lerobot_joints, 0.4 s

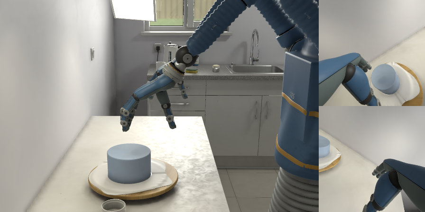R joints 148 10 -4 112 -5 2 -5, 702 -347 274, 0 0 -100, 100 0 0, 154, tips 26 -17 196, 37 167 199, 7 168 200, -22 168 194. L joints 143 -8 1 100 14 -5 -6, 775 202 290, 0 0 -100, -100 0 0, 154, tips 26 17 196, 37 -167 198, 7 -168 200, -22 -169 194. Torso joints 278. Camera 703 1648 765, 2 -96 -27, -100 -2 0
{"right_j1.pos": 147.7, "right_j2.pos": 9.8, "right_j3.pos": -3.8, "right_j4.pos": 112.4, "right_j5.pos": -5.5, "right_j6.pos": 2.4, "right_j7.pos": -5.1, "right_grip.pos": 100, "right_thumb_x.pos": 26.3, "right_thumb_y.pos": -17.3, "right_thumb_z.pos": 196.4, "right_index_x.pos": 37.1, "right_index_y.pos": 167.0, "right_index_z.pos": 198.5, "right_middle_x.pos": 7.0, "right_middle_y.pos": 167.8, "right_middle_z.pos": 199.6, "right_ring_x.pos": -22.1, "right_ring_y.pos": 168.4, "right_ring_z.pos": 193.7, "left_j1.pos": 142.6, "left_j2.pos": -7.5, "left_j3.pos": 0.7, "left_j4.pos": 99.8, "left_j5.pos": 13.6, "left_j6.pos": -5.4, "left_j7.pos": -6.1, "left_grip.pos": 100, "left_thumb_x.pos": 26.4, "left_thumb_y.pos": 17.3, "left_thumb_z.pos": 196.4, "left_index_x.pos": 37.1, "left_index_y.pos": -167.1, "left_index_z.pos": 198.5, "left_middle_x.pos": 7.1, "left_middle_y.pos": -167.7, "left_middle_z.pos": 199.6, "left_ring_x.pos": -22.1, "left_ring_y.pos": -168.6, "left_ring_z.pos": 193.7, "t1.pos": 278.1}

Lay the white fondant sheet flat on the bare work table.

{"right_j1.pos": 147.8, "right_j2.pos": 9.9, "right_j3.pos": -3.8, "right_j4.pos": 112.4, "right_j5.pos": -5.5, "right_j6.pos": 2.3, "right_j7.pos": -5.1, "right_grip.pos": 100, "right_thumb_x.pos": 26.3, "right_thumb_y.pos": -17.3, "right_thumb_z.pos": 196.4, "right_index_x.pos": 37.1, "right_index_y.pos": 167.0, "right_index_z.pos": 198.5, "right_middle_x.pos": 7.0, "right_middle_y.pos": 167.8, "right_middle_z.pos": 199.6, "right_ring_x.pos": -22.1, "right_ring_y.pos": 168.4, "right_ring_z.pos": 193.7, "left_j1.pos": 142.5, "left_j2.pos": -7.6, "left_j3.pos": 0.7, "left_j4.pos": 99.8, "left_j5.pos": 13.6, "left_j6.pos": -5.5, "left_j7.pos": -6.1, "left_grip.pos": 92, "left_thumb_x.pos": 26.4, "left_thumb_y.pos": 17.3, "left_thumb_z.pos": 196.4, "left_index_x.pos": 31.5, "left_index_y.pos": -167.1, "left_index_z.pos": 198.0, "left_middle_x.pos": 7.6, "left_middle_y.pos": -117.0, "left_middle_z.pos": 187.0, "left_ring_x.pos": -22.1, "left_ring_y.pos": -127.0, "left_ring_z.pos": 189.7, "t1.pos": 278.1}
